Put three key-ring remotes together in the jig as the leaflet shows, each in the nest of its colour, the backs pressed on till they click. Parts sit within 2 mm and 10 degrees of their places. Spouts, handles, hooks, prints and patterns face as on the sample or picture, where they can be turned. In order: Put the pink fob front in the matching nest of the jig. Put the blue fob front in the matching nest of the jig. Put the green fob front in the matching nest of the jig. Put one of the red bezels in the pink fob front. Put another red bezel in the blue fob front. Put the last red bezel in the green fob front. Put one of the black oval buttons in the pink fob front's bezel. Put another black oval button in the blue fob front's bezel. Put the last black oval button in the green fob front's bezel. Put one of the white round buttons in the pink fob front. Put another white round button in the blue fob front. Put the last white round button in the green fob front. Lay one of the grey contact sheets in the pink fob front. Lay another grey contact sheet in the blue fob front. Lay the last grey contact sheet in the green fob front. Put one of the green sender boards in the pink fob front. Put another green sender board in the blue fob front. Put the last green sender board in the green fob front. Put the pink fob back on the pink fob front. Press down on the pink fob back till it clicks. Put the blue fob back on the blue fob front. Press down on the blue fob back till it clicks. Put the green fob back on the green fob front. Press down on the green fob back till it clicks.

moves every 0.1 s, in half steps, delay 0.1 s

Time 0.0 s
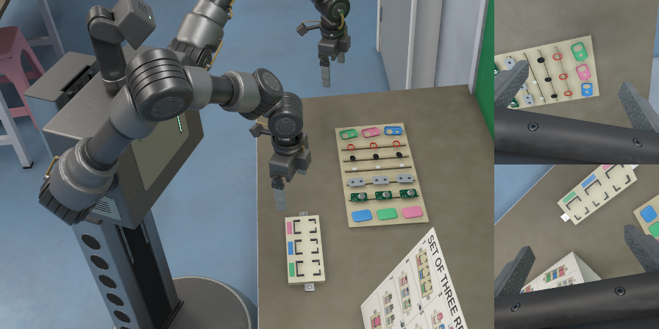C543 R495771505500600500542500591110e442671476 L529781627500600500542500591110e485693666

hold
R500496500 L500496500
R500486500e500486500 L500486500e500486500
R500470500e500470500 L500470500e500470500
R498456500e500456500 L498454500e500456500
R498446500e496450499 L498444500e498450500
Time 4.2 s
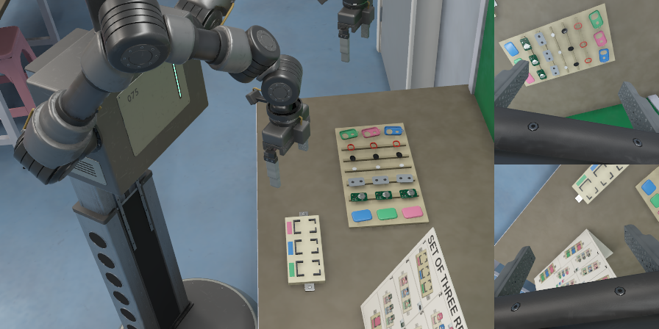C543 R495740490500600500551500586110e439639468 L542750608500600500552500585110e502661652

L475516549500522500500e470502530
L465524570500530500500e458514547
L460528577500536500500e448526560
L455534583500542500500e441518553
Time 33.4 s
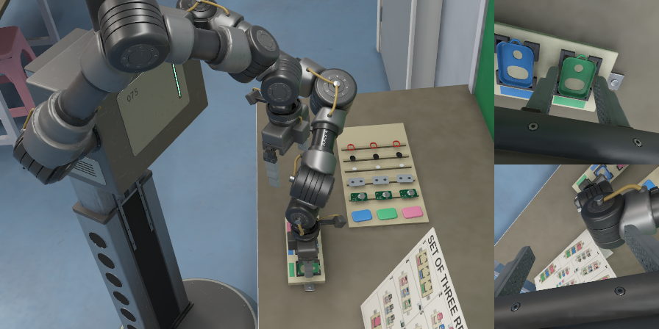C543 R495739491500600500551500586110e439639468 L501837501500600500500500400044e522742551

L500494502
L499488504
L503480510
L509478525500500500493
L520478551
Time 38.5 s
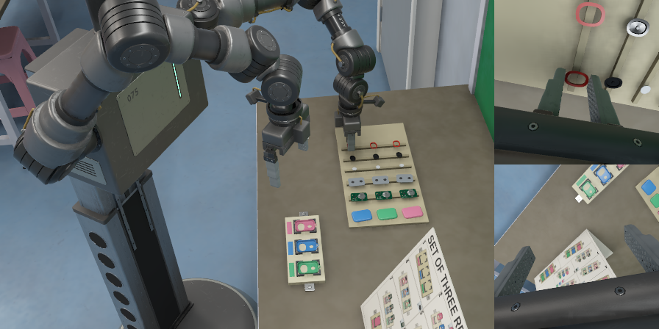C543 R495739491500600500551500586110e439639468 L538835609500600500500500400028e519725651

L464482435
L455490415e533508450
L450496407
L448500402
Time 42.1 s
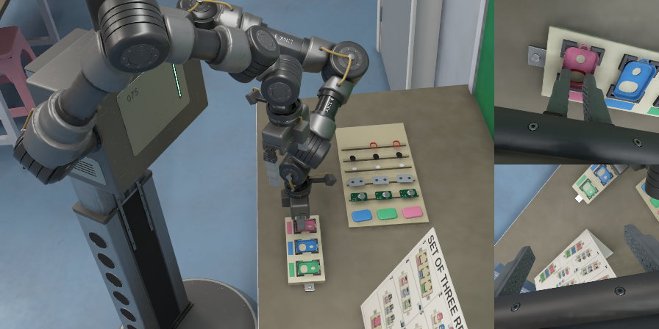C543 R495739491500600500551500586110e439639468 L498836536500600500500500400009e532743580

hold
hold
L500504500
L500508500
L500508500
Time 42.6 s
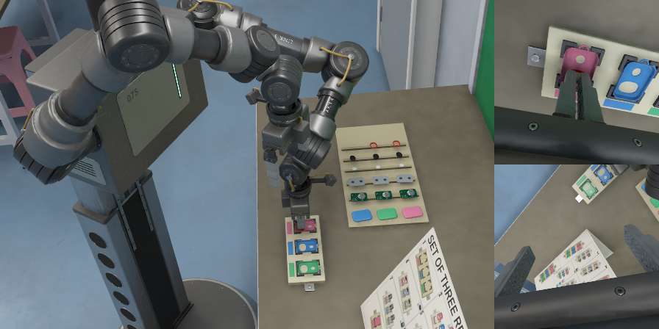C543 R495739491500600500551500586110e439639468 L498837536500600500500500400005e532743580

L500506500
hold
L502502502
hold
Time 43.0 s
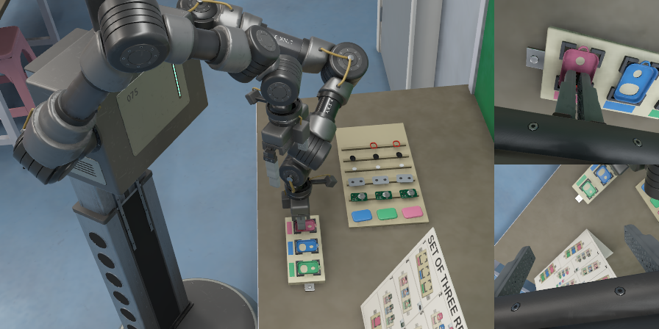C543 R495739491500600500551500586110e439639468 L498838536500600500500500400005e532744580

L504500503
L502496502
L500490502
L498488500
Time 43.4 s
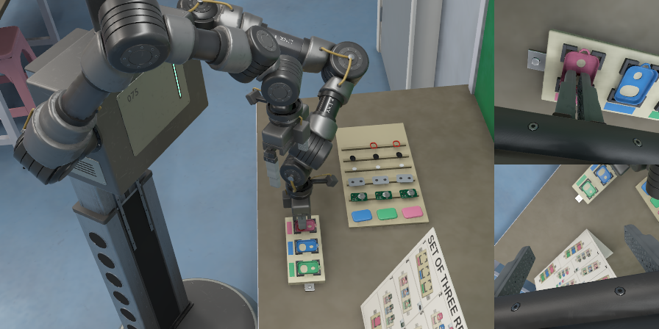C543 R495740491500600500551500586110e439639468 L499837536500600500500500400005e532743581

L500492500500500500532
L500496498
hold
hold
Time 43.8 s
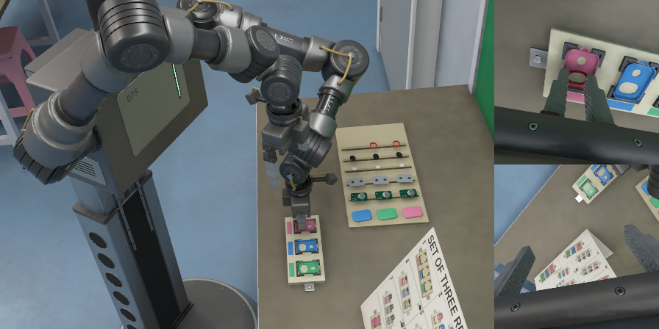C543 R495739491500600500551500586110e439639468 L499836536500600500500500400027e532743581

hold
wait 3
L500496500
L502490502
L507484511
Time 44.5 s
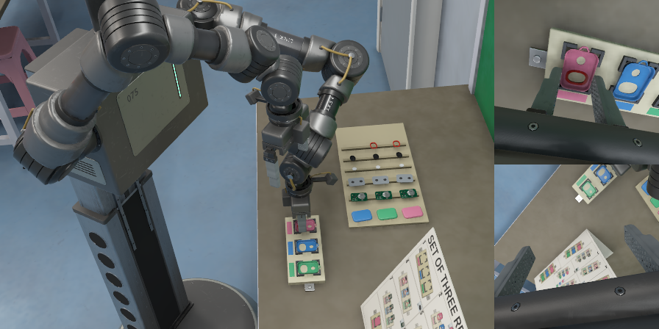C543 R495739491500600500551500586110e439639468 L499836536500600500500500400037e532742581

L515482522
L533484545500498500500e515474554
L552486565500496500500e515470583
L564492583e510472606
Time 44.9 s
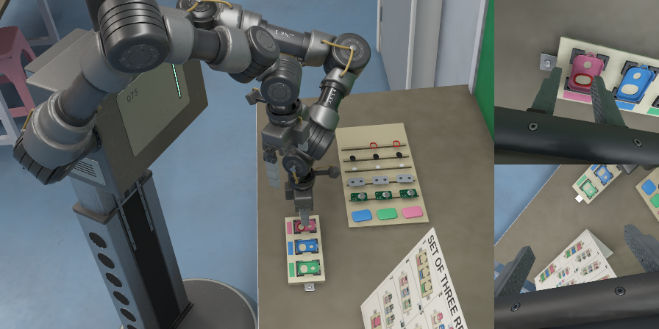C543 R495739490500600500551500586110e439639468 L502833541500600500500500400037e534739586

L570498594500496500500e503474617
L574500598
L574500596500496498500
L574498594500496498500
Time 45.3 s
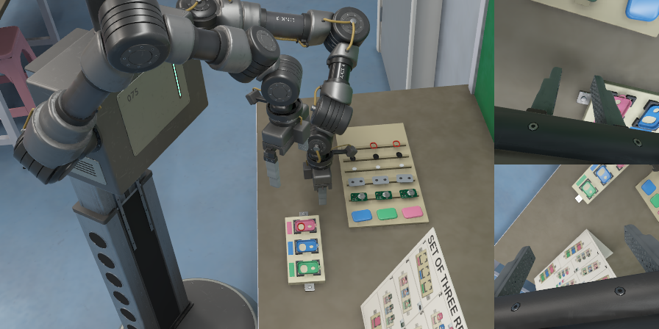C543 R495740491500600500551500586110e439639468 L515832558500600500503500400037e535734608

L574500596500496500500
L574500596500496500500
L574500598500496500500
L574500596500496500500e475474569
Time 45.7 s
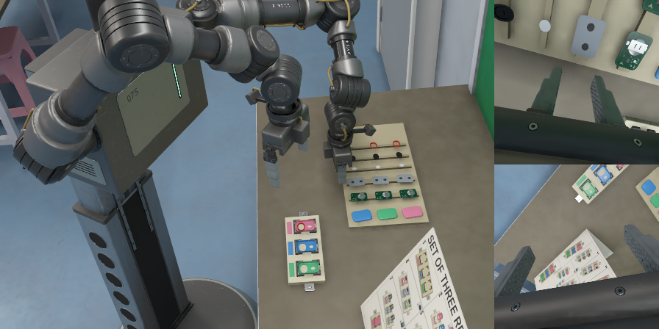C543 R495739491500600500551500586110e439639468 L530832577500600500505500400037e531729628

L574500596500496500500e476474559
L571500592
L567500587500496498500
L559502576
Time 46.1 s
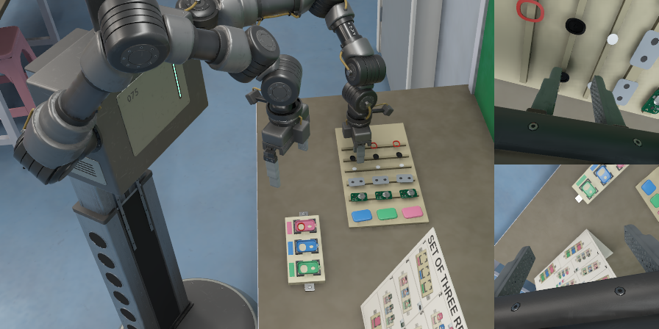C543 R495739491500600500551500586110e439639468 L545832596500600500508500400037e526725640

L548504563
L533504543500498500500
L521504527
L511504511
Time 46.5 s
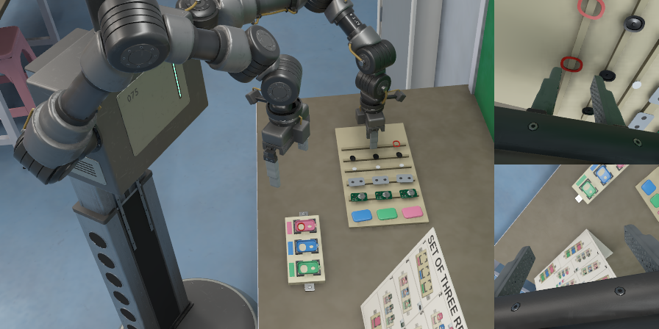C543 R495739491500600500551500586110e439639468 L555833609500600499509499400037e524724645

L503504504
hold
hold
hold
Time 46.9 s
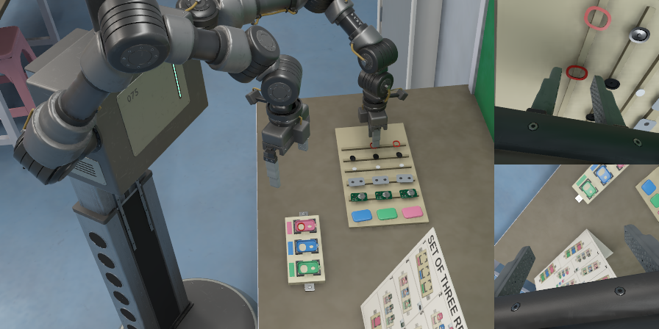C543 R495739491500600500551500586110e439639468 L556833610500600499510499400037e523724645

hold
hold
hold
L500500498
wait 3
L500506500
L500512500
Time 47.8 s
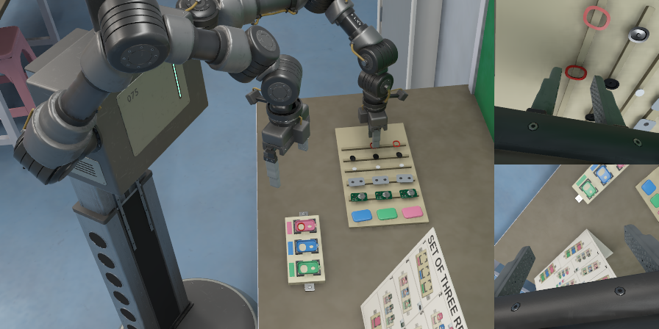C543 R495739491500600500551500586110e439639468 L556833610500600500510500400037e524724645

L500518500
L500518500
L500514500
L498508500
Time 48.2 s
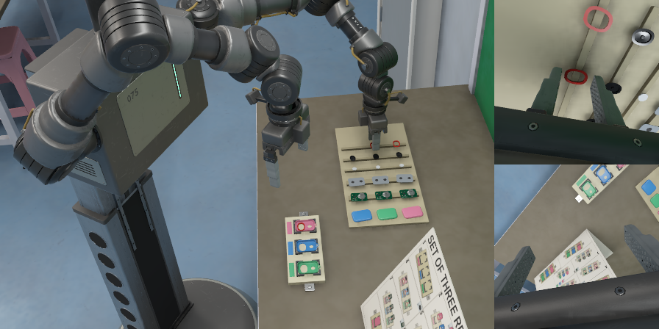C543 R495739491500600500551500586110e439639468 L556836610500600500510500400037e524726643

hold
hold
L500500500500500500490
hold
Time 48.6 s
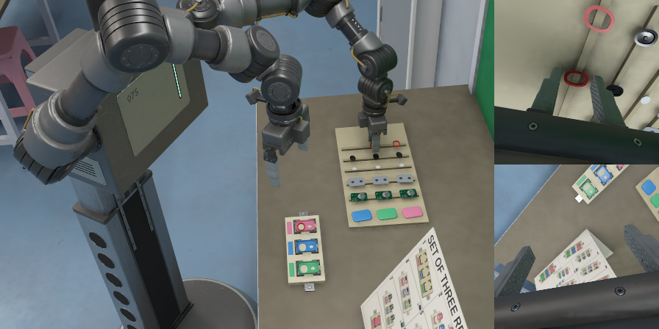C543 R495739491500600500551500586110e439639468 L556838610500600500510500400037e524727643

hold
hold
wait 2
L500492500
L498486498
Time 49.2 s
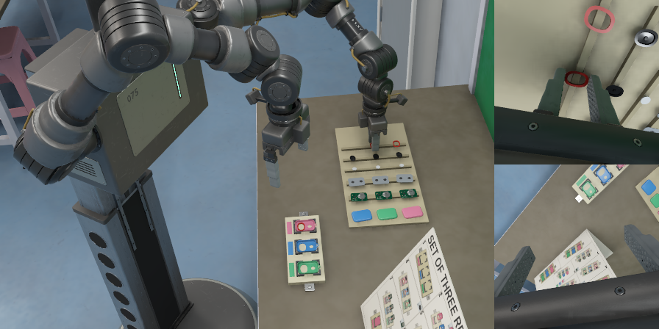C543 R495739491500600500551500586110e439639468 L556838610500600499510500400028e524727643

L493478489
L485476478
L473476458
L460480436500502500500e513492481
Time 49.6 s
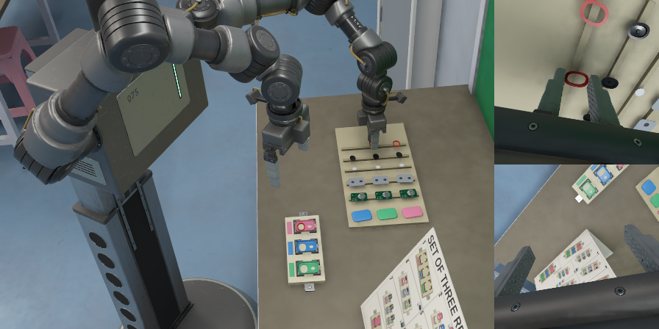C543 R495739491500600500551500586110e439639468 L555834608500600500510500400028e524725644

L450490419
L443496408500504500500
L440500403
L438500403500504500500
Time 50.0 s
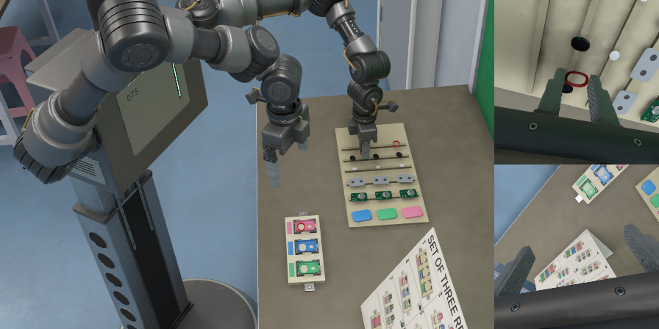C543 R495739491500600500551500586110e439639468 L546832594500600500508500400028e527725639

L438500403
L438500405e528514421
L440500403500502502500e527514415
L442500406500504500500
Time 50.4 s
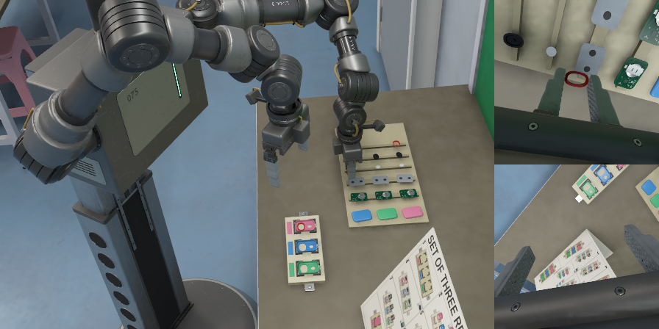C543 R495739491500600500551500586110e439639468 L533832575500600500507500400028e532729626

L440500403500504500500
L440500405
L440500405500502500500
L438500405500504500500
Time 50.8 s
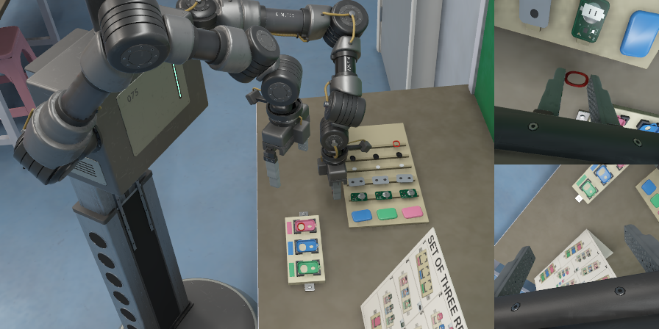C543 R495739491500600500551500586110e439639468 L522832556500600500505500400028e536733608

L440498405
L442498406500504500500e492512390
L441500408e486510391
L445500412
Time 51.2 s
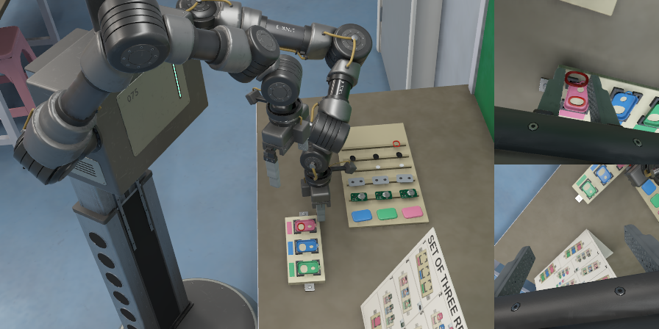C543 R495739491500600500551500586110e439639468 L510832537500600500502500400028e535737586

L452502423500502500500
L460504436e480502425
L471510458e485494444
L483514474e489494462
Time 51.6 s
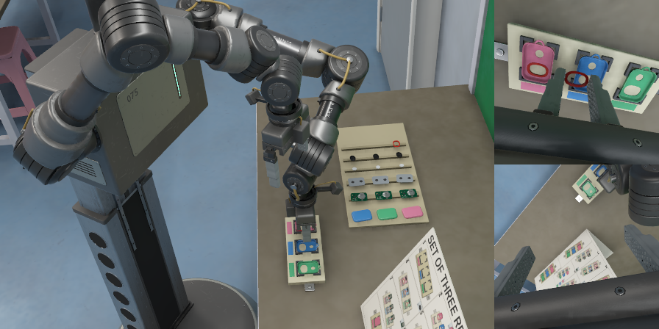C543 R495739491500600500551500586110e439639468 L500832522500600500501500400028e531739568

L492516487e492502481
L497516496
L500514500
L500510500
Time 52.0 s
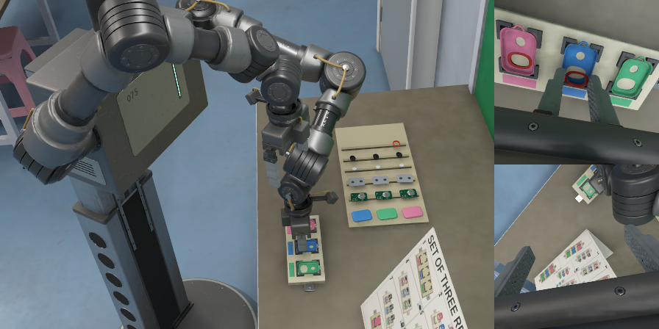C543 R495740491500600500551500586110e439639468 L498835518500600500501500400028e529739562

hold
L500502500500502500500
hold
hold
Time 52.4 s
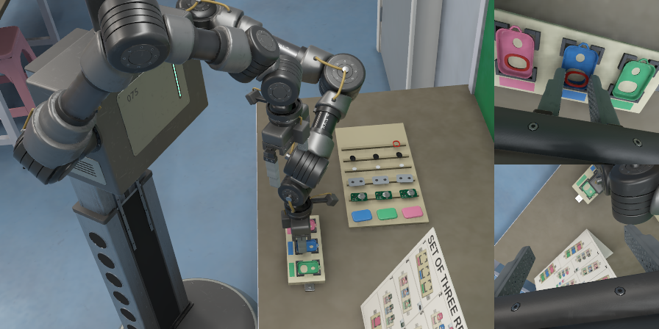C543 R495739491500600500551500586110e439639468 L498836518500600500501500400028e529740562

hold
hold
L500500500500500500505
hold
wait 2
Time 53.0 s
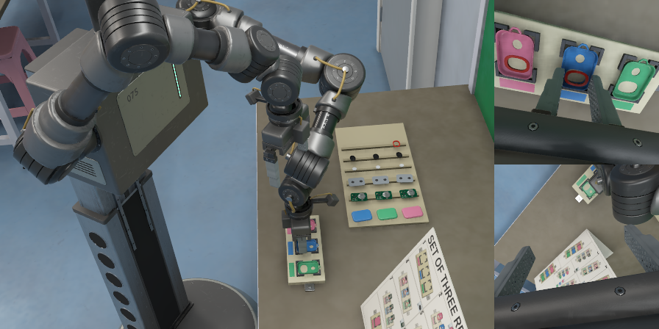C543 R495739491500600500551500586110e439639468 L498837518500600500500500400033e529740563

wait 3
L502498500
L504498499
L504498499500500500474
hold
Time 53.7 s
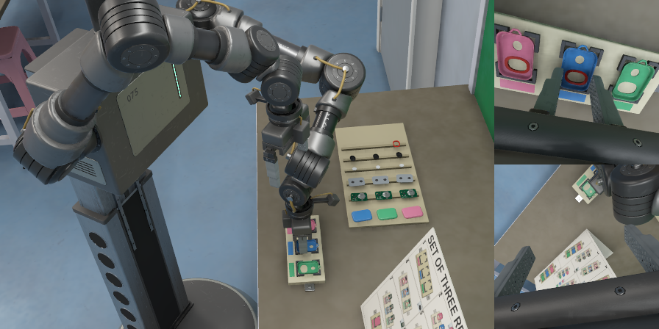C543 R495739491500600500551500586110e439639468 L499836518500600500500500400033e529739563

L500500500
hold
hold
hold
